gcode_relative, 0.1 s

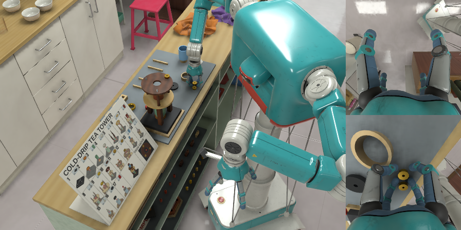R 177 -446 825, 0 0 -100, -35 94 0, 34, tips 0 -24 123, 24 0 123, 0 24 123, -24 0 123. L 405 398 1213, 0 0 -100, 0 -100 0, 126, tips 0 73 123, 73 0 123, 0 -73 123, -73 0 123. Base. Camera 710 884 2118, -20 -65 -73, -94 34 -5

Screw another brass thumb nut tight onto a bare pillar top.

T1 G91 G1 X0.0 Y0.0 Z0.0 A0.0 B0.0 C0.0 S26.7
T1 M100 (thumb) 0.0 4.8 0.0
T1 M100 (index) -5.9 0.0 -0.1
T1 M100 (middle) 0.0 -8.1 0.1
T1 M100 (ring) 4.9 0.0 0.0
